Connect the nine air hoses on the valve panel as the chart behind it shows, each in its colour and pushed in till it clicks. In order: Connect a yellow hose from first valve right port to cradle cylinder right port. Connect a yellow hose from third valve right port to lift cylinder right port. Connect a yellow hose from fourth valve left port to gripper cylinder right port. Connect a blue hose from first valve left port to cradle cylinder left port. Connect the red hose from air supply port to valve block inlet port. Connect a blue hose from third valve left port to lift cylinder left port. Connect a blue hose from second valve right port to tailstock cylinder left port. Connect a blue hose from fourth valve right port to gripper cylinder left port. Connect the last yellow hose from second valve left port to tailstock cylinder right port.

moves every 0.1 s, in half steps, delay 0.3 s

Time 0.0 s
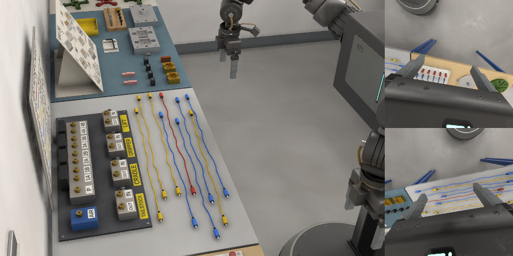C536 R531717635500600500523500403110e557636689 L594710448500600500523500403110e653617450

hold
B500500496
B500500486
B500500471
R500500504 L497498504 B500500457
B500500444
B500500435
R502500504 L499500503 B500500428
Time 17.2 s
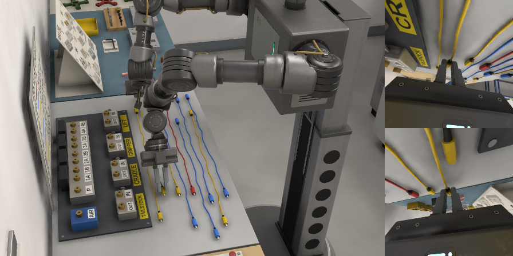C536 R448771681486577562402499480013e462666669 L477772545513579440598501522013e491670556

R494412422460512500500 L456416515536488518500
R493418416458512501500 L452418515537488520500
R493424410458510501500 L448420517537490520500
R490426409458510501500 L445424515537490520500
R490432404460510500500 L440428515539490519500
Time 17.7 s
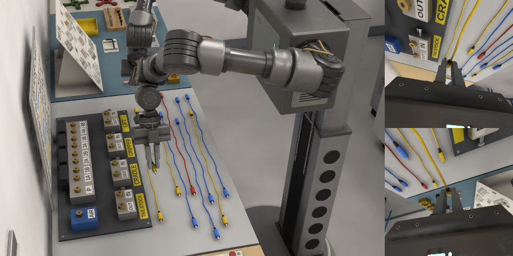C536 R447748664489592539401493488013e466644681 L468751549505593463595507531013e494648538

R489436403461510502500 L434432515539488519500
R487442399459510503500 L429434515537488520500
R486444397458510501500 L428438514537490520500
R487450395458512501500 L424442514538490521500
R488454392458512501500 L420448515538490521500
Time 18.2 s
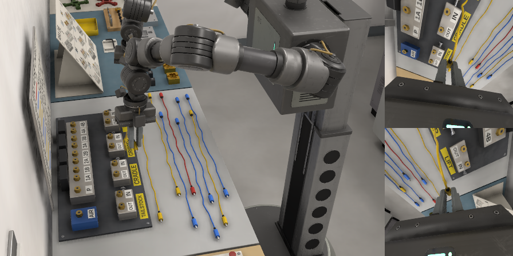C536 R444732641489599507401489500013e470636688 L454734553492599493590510542013e500638521

R486462388459510503500e496510502 L416456515537490520500
R485468386456510502500e494514496 L412462516537490520500
R484478385458510501500e488526490 L409474515537488520500
R483484383456510502500 L405486516538488521500
R485500382459510503500 L406508514538490521500
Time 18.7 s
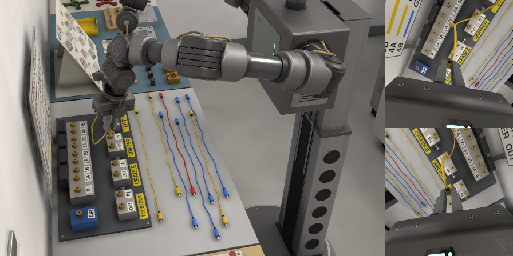C536 R441722615487596475401490512013e470637689 L435722557476595521585510552013e503640511

R483514383459510503500 L410526512538490521500
R485536386459510503500 L422550510538488521500
R486554397456510502500 L435568508537488520500
R488578414459510503500 L450584507534490519500
R490594431463510503500 L463592507530492516500
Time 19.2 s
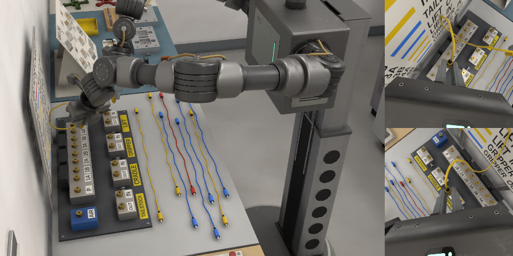C536 R437721590483584448403494522013e466646685 L415722560461581543579506561012e501652508

R494602454474508502500 L479592506520494512500
R498600470485504501500e501588484 L488586504513496507500
R502584486 L496570504
R502566495 L501554502
R502538499 L501530502
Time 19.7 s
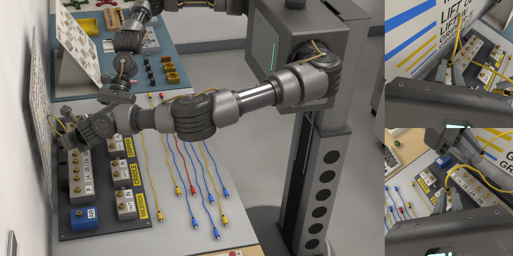C536 R434743572478566428405501530013e463676680 L404744561448563557574500567013e500680507

R503516501 L503514501
hold
hold
hold
R507524501 L508522503
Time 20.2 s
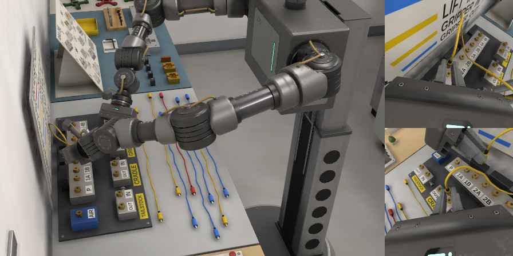C536 R435751571477565428405500530013e463682678 L404751562448563558574500567013e500686509

R514544502 L516542505
R519554502 L519554506
R512544501 L513544503
R507532501 L507532501
R503522501 L503520501
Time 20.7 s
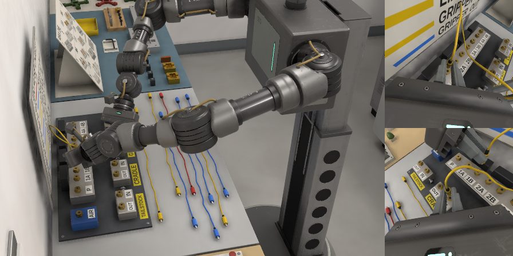C536 R437758571477566428405500530013e464686678 L407758562448563558574500567013e501689508

R501516502 L501516502
R501516502500500500500 L500514500
R501518502 L502516499
R501520502 L501518497
R501522502 L501522497
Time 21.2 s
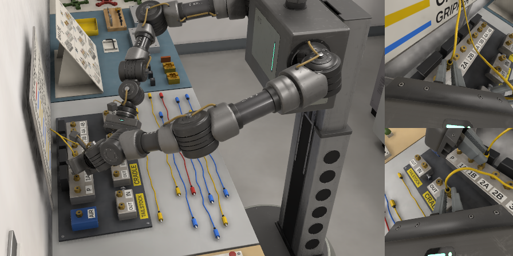C536 R437762571477565427405500530013e464690677 L407762563447562558574500567013e501693510

R501524502 L502524499
R501526502 L502526499
R501530502 L500530500
R501534502 L499532498
R501534502 L499534498
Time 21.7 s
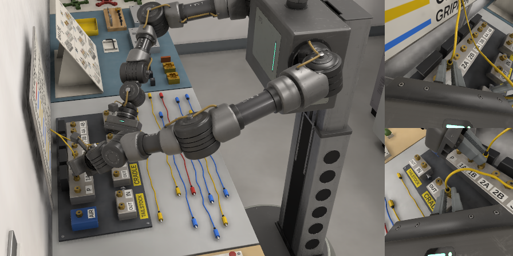C536 R437763571476563426405499531013e465692678 L407763563446561558574501567013e502694510

L501528497
hold
hold
R501516502 L502516499
R501506502507500496510 L502504499496500496510
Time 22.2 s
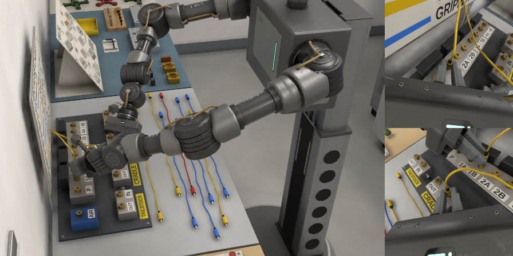C536 R437764571476563426405499531013e465693678 L407764563446561559574501567012e502696511

R501504502505500497509 L502502499497500495509
hold
hold
hold
hold
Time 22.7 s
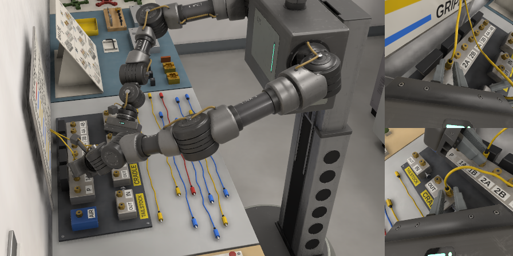C536 R437765571476565427405500531022e465692677 L407765562448562558574499567022e502695510

R500500500
hold
hold
hold
hold
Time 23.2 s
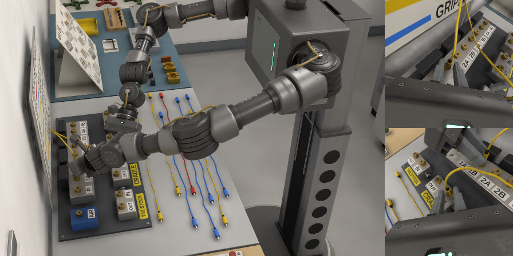C536 R438765571476565428405500531022e465692677 L408765562448563558574500567022e502694510

hold
R500476504 L503478496
R504448512 L507452492
R505414522504498500500 L515418486496500500500
R509400531511496499500 L525406483491502496500
R506396544521494498500e491386518 L531400478482506491500e504396464
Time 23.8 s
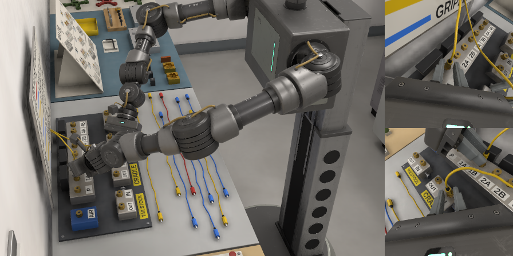C536 R437762572476565428405500531022e464689679 L408762562448563558574500567022e502691507

R510410551530492498500e496378504 L538412474474508484500e498384483
R507422559537490497500 L544422471466510481500
R508434565541490497500 L549434469463510480500
R508446574541490497500 L554446466463512480500
R509454580542490499500 L561454460462512479500
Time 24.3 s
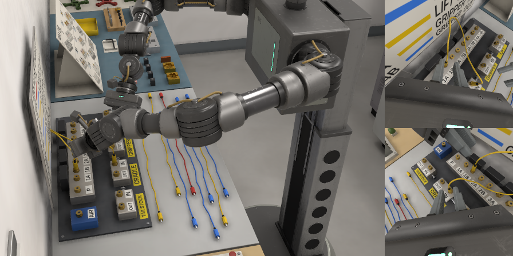C536 R439742580479573435404497528022e463670683 L413743558452571552576503565022e503674500

R509470585541490497500 L566466458462510479500
R508480588543490496500 L569476459462510479500
R509492589543490496500 L573490459462510479500
R507500590541490497500 L575500458462512479500
R509510589541490497500e512462478 L574512456463510480500
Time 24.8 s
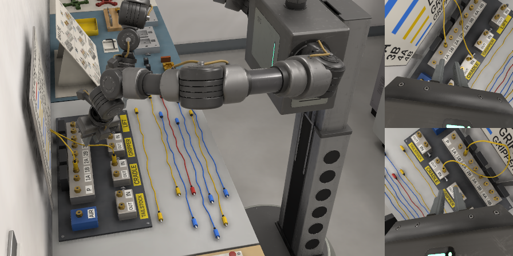C536 R441729597484590460402491518022e465648682 L426730549468589532582510556022e504651502

R508518588541490497500 L571518460463510480500
R507526586542490499500 L570528460462510479500
R507534584542490499500 L568534461462512479500
R507540581541490497500 L564542463462510479500
R507544577541490497500 L561546465463510480500
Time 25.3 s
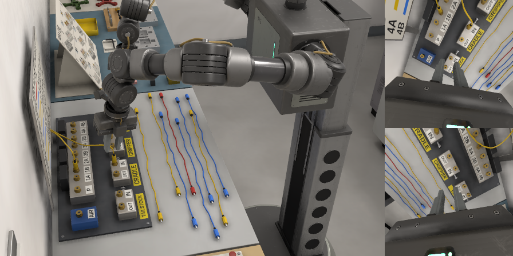C536 R443730618489599491401489506022e468638679 L444730539484599505588512546022e505640507

R506548573539490498500 L558550468463510480500
R507552571539490498500 L556554469463510480500
R506556566539490498500 L551558472463510480500
R506560564542490499500 L549562473463510480500
R505564558542490499500 L546564475463512480500
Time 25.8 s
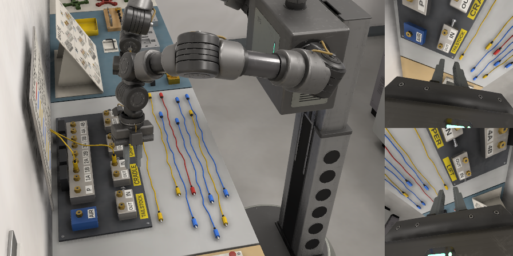C536 R445739638490597523401491494022e467639671 L459740530499597476593510535022e501640516

R506568555540490500500 L544566476464510482500
R506572551535490498500 L538570478467510483500
R504572547529492499500 L535570480473508487500
R504564538520494499500 L529562486482506491500
R503552528512498501500e500546482 L521550487491502496500
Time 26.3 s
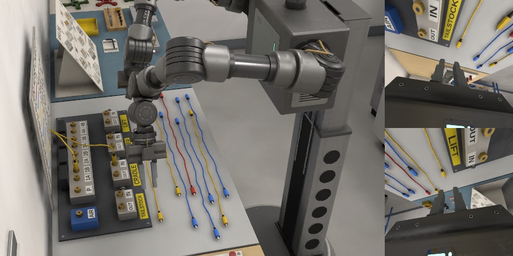C536 R446756654488583555401497483022e465656654 L471756523511583445597503524022e493656534

R503530514 L513530494496500497500
L505512497
hold
hold
hold
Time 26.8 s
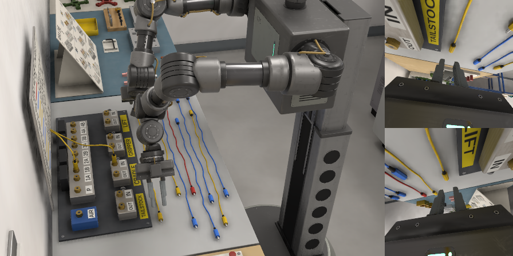C536 R447768661487575564402500480022e465667650 L476768520514576436598500520022e491667539

R503514501 L500514500
R503530501 L502528499
R503542501 L503540501
R500540500500498500500 L501540502498500501500
R501534502 L500534500
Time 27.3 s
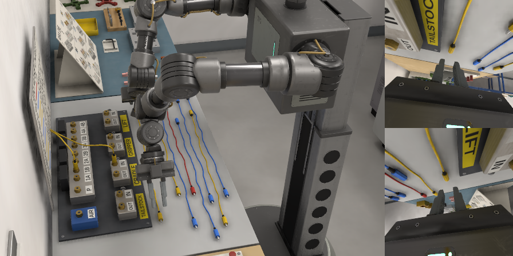C536 R447770661487576564402500480022e465669650 L476770520514576436598500521022e491669539

R500524500 L500526500
R502516499 L500516500
R501510497 L501510502
hold
hold
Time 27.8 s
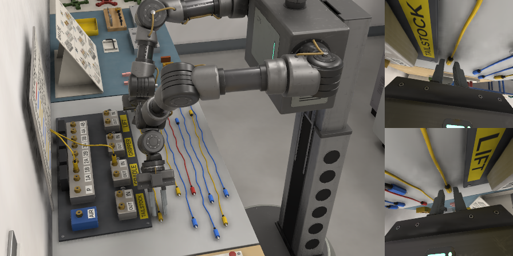C536 R447778661486575564402500479022e466675648 L476778520514575435598500521022e491676541

L500500500
R500500500500500500479 L500500500500500500479
hold
hold
hold
hold
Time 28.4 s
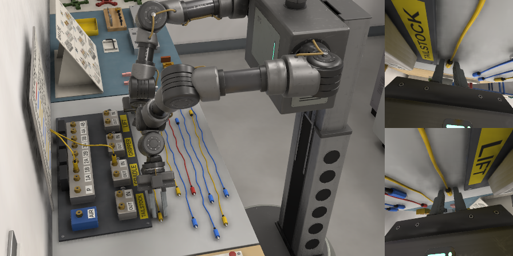C536 R447779661486576564402500479016e466676648 L476779520514575435598500521014e491677541

hold
R501484497 L498476505501500502500
R502466495497502499500 L494450514504498503500
R499444489491504500500 L482418527508496507500
R498432487484506504500 L474406538514492511500
R496426488473510505500 L464402545522488516500
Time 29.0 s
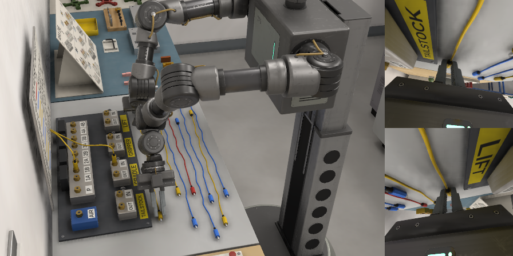C536 R447776661486576564402500479012e466673649 L476775521513576436598501521012e491673540

R495428487467514505500 L458410550527484518500
R491432487462516505500 L453418553529484521500
R489434488462514505500 L449424555530484523500
R487434488461514506500 L446428557530484523500
R487434487461514506500 L443432560531484522500
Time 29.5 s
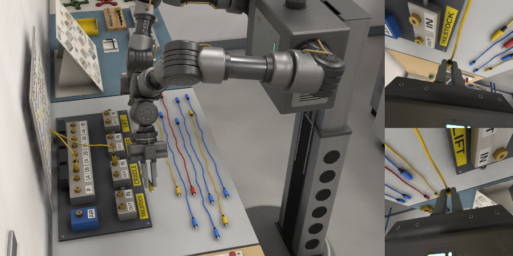C536 R446760657488587547401492489012e464655664 L467753532508587452595509531012e493652533

R485434488461516506500 L439436562531484522500
R482434487461516506500 L436438564532484524500
R481436485461516506500e525482602 L434442565530484525500
R478436487461514506500e527490598 L433446567530484525500
R476438488462514505500 L431450568530484523500
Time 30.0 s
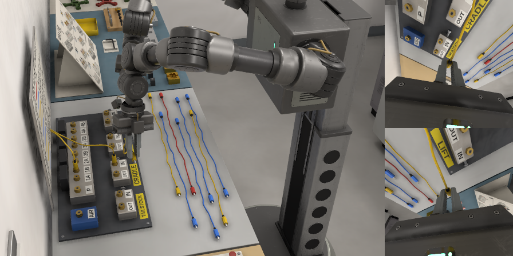C536 R443744654486597519401485505012e468642689 L454737547495597475587516547012e497641528

R473438487461514506500 L430452569531484522500
R470440484461516506500 L428460570532484524500
R467442483462516508500 L426464571530484525500
R459446480462514508500 L424470572530484525500
R453454479461514506500 L421476574530484525500
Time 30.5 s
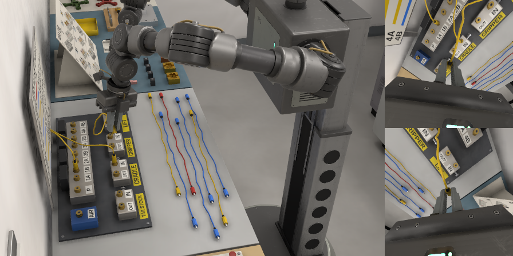C536 R437729651481598489404484522012e475640710 L437725563478598498576518562012e498640527

R448478481461514506500 L422486575530484525500
R445506481461516506500 L420492576530484525500
R454536485462516508500 L419506575530484525500
R465556488462516508500 L419520575530484525500
R479566493462514508500 L425538569530484525500
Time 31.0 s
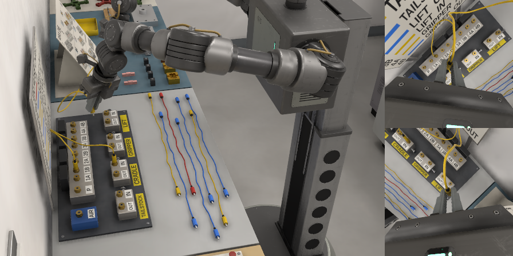C536 R426721646473588462408488538012e479646722 L419719581459589518563514576012e495646531

R486570494462514508500 L432554566530484525500
R491572496465512506500 L442576554530484523500
R494574496471510505500 L453592544526486520500
R497572499482506505500e507556510 L468598530519490515500
R499568498490504503500e498542496 L481598521512494510500
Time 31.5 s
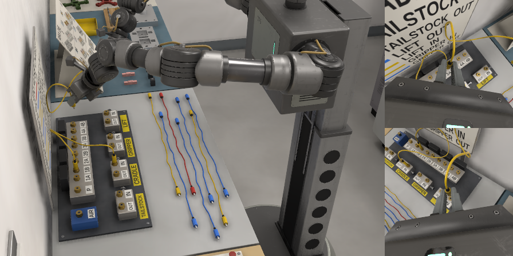C536 R420736644462572441414497551012e482666732 L401729597440574531551505586012e491664539

R501554497 L492582511
R504540498 L498564505
R502522499 L500536500
R503510501 L502516499
hold
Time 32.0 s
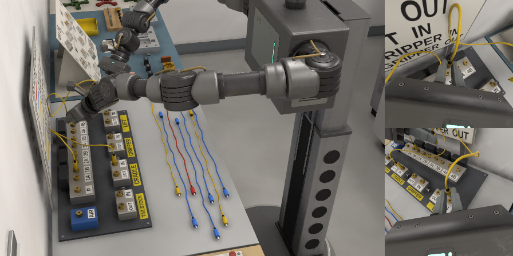C536 R419750644459565436416500554012e483676732 L396749602433566535546500589012e492683545

hold
hold
R507522496 L508522507
R513544495 L512544514
R515554495 L512554514
R508544498 L506544508
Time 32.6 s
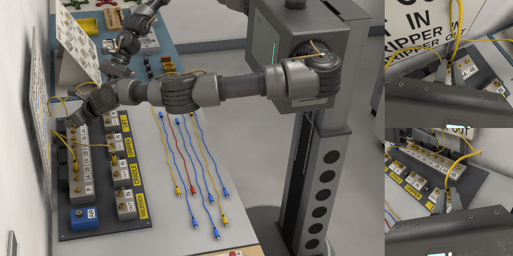C536 R419751644459566437416500554012e482676732 L396751602433566535546500589012e492684545

R505532497 L504530503
R504522498 L504522500
R502514499 L502514499
R503514501 L502516499
R501516502 L504518498
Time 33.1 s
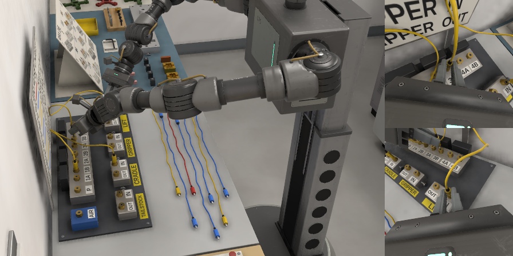C536 R421762643459566436416500554012e482683730 L398762604433566535546500589012e493692548

R501518502 L504520498
R501520502 L504522498
R501522502 L504524498
R501526502 L504526498
R501528502 L504530498
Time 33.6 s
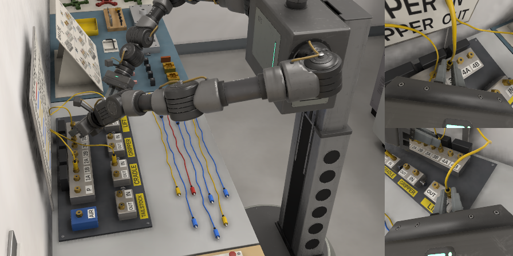C536 R421763643458564436416499554012e482684730 L398763604432564535546500589012e494693549

R501532502 L504534498
R501532502 L504536498
L504528498
hold
hold
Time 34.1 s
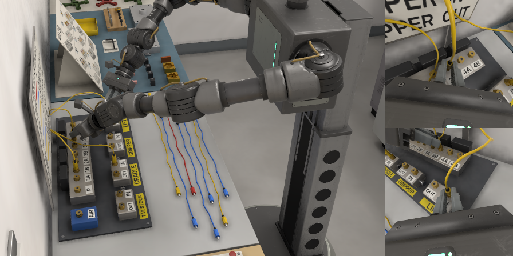C536 R421764643458563435416499554012e482686730 L398764604431564535546500589013e494695550

R503516501 L504516498
R503506501504498496510 L502506499496502493510
R503504501504498496509 L502504499496502493509
hold
L503500501499500498500
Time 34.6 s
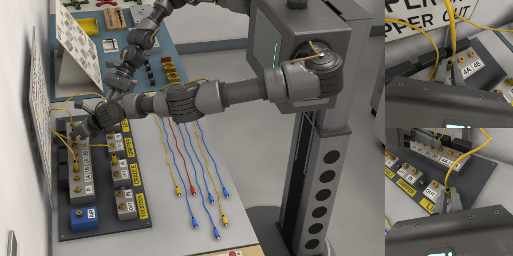C536 R421764643457563435416499554012e482686730 L398764604431564535546500589012e494695550

hold
R500498500
hold
hold
hold
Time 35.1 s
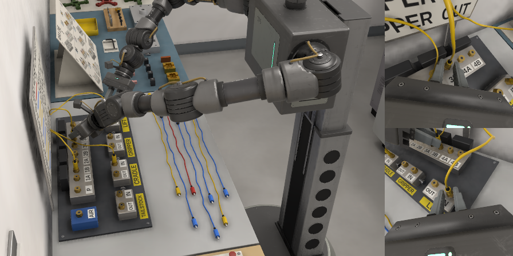C536 R422765643459565436416500554021e482685730 L398765604433566535546500589021e494694549

hold
hold
R504480503 L504474496
R505460506 L510446493
R508434512502500499500e509454522 L521410485496500497500e486416442
R513420513504498498500 L538398481492504493500
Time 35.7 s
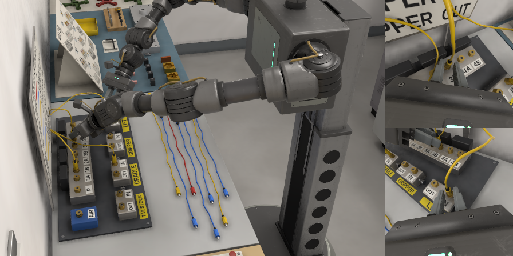C536 R422764644459565436416500554021e482684730 L399764604433566535547500588021e494693549

R513414518514496497500 L548394471485510488500
R517420521525490496500 L559406466477514480500
R518426522535486494500 L565422460470516475500
R520434526538484492500 L571436458467516474500
R523436533541484493500 L577448452466518472500
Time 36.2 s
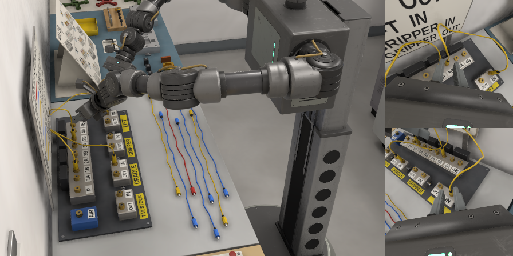C536 R425746647462571441414497551021e485671735 L407741599440573532551505586021e492670535

R529442539543484492500e490418471 L582460450466518472500
R535450543543484492500e494418470 L586472448468518471500
R540460547543484492500 L587484447469516473500
R544478552543484492500 L587496447467516474500
R546490555543484492500 L587502447466516472500
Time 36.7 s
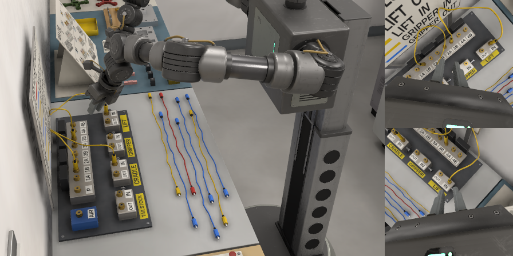C536 R431731655473589462408488537021e483652731 L425729588460590517565515575021e494650533

R547508557543484492500 L587510447466518472500
R546520555543484492500 L587518447466518472500
R543534550543484492500 L586526448467518474500
R539540545543484492500 L584532449467516474500e500488527
R535548543543484492500 L580538451469516473500e500486536
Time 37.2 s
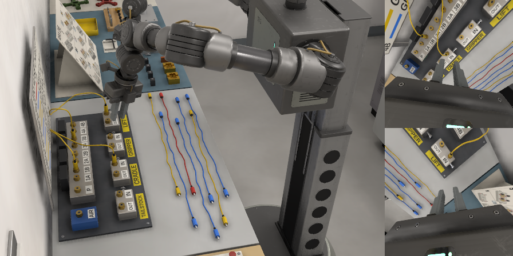C536 R442730668481598491403483520021e482642725 L446730575480598496578519560021e496641533

R534552541543484492500 L580544451468516471500e497492544
R531554536541484493500 L575546453467518474500
R528556533541484493500 L574552456467518474500
R526560529542484494500 L572558457467516474500
R522562527542484494500e459534397 L569562459467516474500
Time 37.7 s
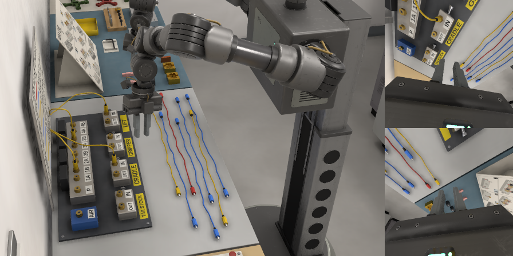C536 R450741678487596523401486501021e474643711 L465739563498596471589516544021e496640541

R521562523541484493500e464534384 L563566461467516474500
R521562523541484493500e468548384 L560568463470518475500
R520564521535486494500e476568403 L556572465473514478500
R516562519529488495500 L550572470478512482500
R513556516519492497500 L542568477483508488500
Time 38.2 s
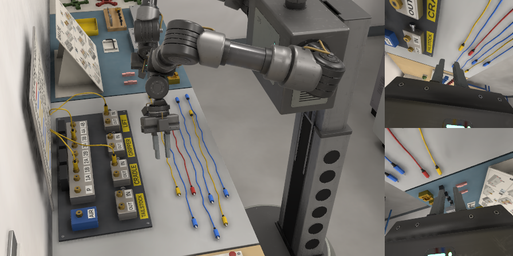C536 R456756685487584553401495484021e465652687 L481754553511583446596506528021e493653553

R510546511511496499500 L530556485
R507526505 L516532492
L507512496500500500500
hold
hold
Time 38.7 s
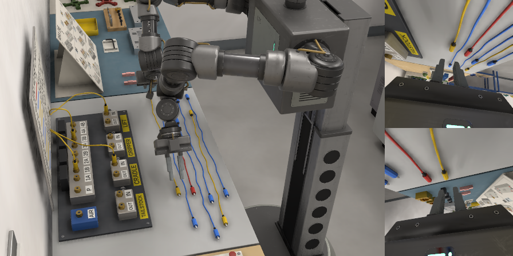C536 R458768688486576564402500478021e462666676 L489768548514575436598500521021e492667559

hold
R498514501 L500514500
R500528500 L500528500
R501540502 L500540500500498500500
R500540500500502500500 L498542501
R500534500 L500534500
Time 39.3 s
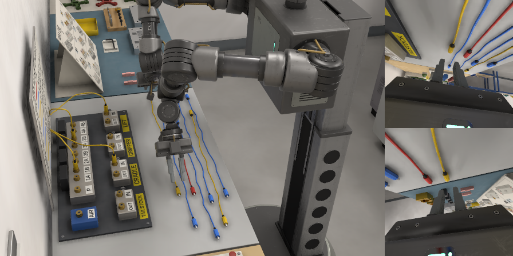C536 R459770688486576564402500478021e462668676 L490770548514575436598500521021e492670559

R500524500 L500526500
R502516499 L500514500
R502510499 L500510500
hold
hold
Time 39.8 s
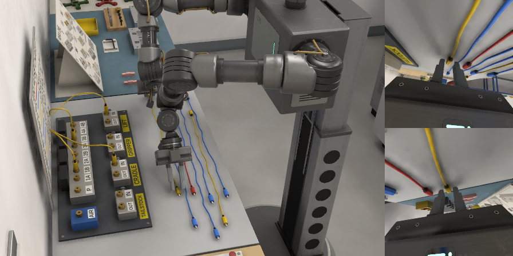C536 R459778689486576564402500479021e462675674 L489778548515575436597500522021e492676560

R500500500
R500500500500500500479 L502500499500500500479
hold
hold
hold
hold
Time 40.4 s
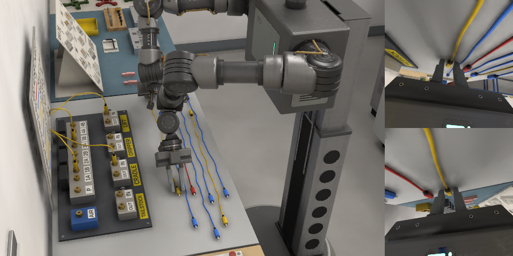C536 R459779688486576564402500479014e462675674 L489779548515575436598500522021e492677560

hold
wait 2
R499474494 L498476505
R497448486498502501500 L493452513504498503500
R490416471487504502500 L485422523511496508500
R484402463478508505500 L480408530518492513500
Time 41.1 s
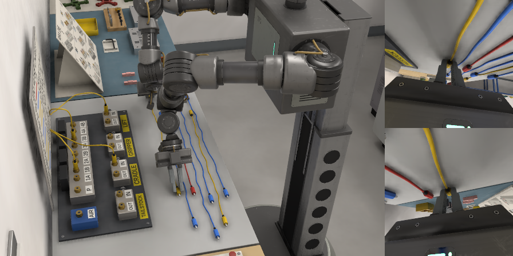C536 R459779688486576564402500479013e462675674 L490779548515575436598500522012e492677560

R475398454469512505500 L472404534525488519500
R469406453464516505500e522396565 L469410536530484520500
R463416449461516506500 L465420538533484521500
R457420446459516507500 L460422540533484521500e519418436
R453424443459514507500 L456424542534484523500
